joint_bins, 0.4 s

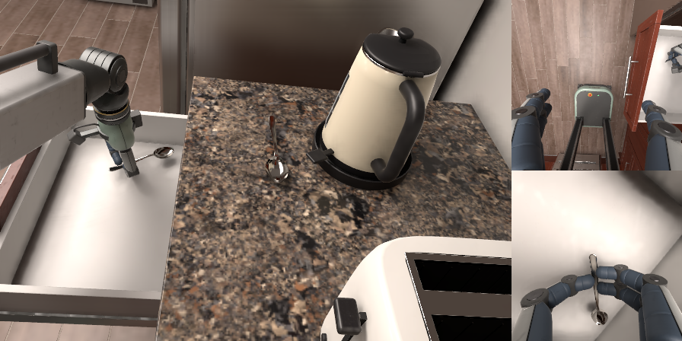R joints 18 75 187 0 -67 -48, 643 -359 788, 14 -4 -99, 86 50 10, 1, tips 0 -12 129, 12 7 130, -12 7 130. L joints -20 107 142 0 -107 110, 555 -14 1101, 0 0 -100, 0 -100 0, 126, tips 0 75 145, 12 -74 147, -12 -74 147. Torso joints 673. Camera 15 -528 1435, 70 -10 -71, -2 -99 13

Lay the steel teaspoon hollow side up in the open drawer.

119 128 134 118 114 187 0 128 128 128 128 128 128 128 128 128 128 128 128 128 128 128 255 128 128 128 128 128 128 128 128 128 128
